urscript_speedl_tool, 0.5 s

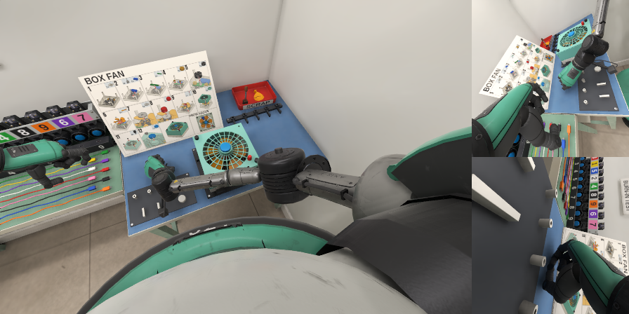R -269 631 332, 15 70 70, -98 0 21, 2, tips 18 34 105, 19 58 107, 6 43 69, -10 40 61, -21 40 55. L -434 447 212, 1 100 0, -63 0 -78, 32, tips 15 -15 108, 15 -80 110, 7 -43 74, -10 -40 66, -22 -39 59. Base. Head -15 59. Camera 1433, 0 86 51, 100 0 0

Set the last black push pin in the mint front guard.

speedl(in_tool([-0.035, 0.000, -0.036, 0.00, 0.00, 0.00]), a=5) # right
rq_move(255) # right
set_thumb([0.000, -0.003, 0.002]) # right
set_index([-0.001, 0.002, 0.001]) # right
set_middle([0.000, 0.000, -0.010]) # right
set_ring([0.000, 0.002, -0.007]) # right
set_little([-0.001, 0.003, -0.005]) # right
speedl(in_tool([0.000, 0.000, 0.000, 0.00, 0.00, 0.00]), a=5) # left
rq_move(169) # left
set_thumb([0.000, 0.000, 0.000]) # left
set_index([0.000, 0.000, 0.000]) # left
set_middle([0.000, 0.000, 0.000]) # left
set_ring([0.000, 0.000, 0.000]) # left
set_little([0.000, 0.000, 0.000]) # left
set_base([0.000, 0.000, 0.000])
set_head([0.00, 0.00])
